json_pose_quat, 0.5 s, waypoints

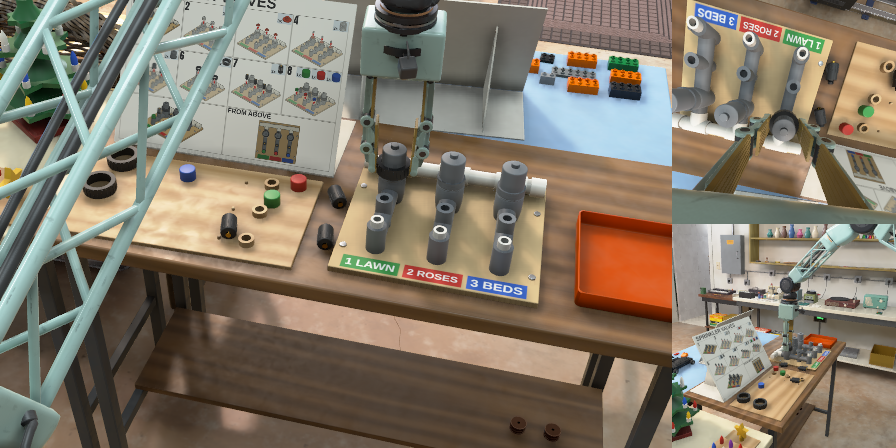R 790 -535 895, 0 0 -100, 33 94 0, 53. Base. Camera -273 -190 1662, 75 -18 -63, -21 -98 3
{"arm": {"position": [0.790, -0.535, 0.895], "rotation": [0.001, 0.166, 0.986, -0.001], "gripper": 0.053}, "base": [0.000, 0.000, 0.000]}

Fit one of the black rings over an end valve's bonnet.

{"arm": {"position": [0.789, -0.534, 0.895], "rotation": [-0.002, 0.201, 0.980, 0.000], "gripper": 0.064}}
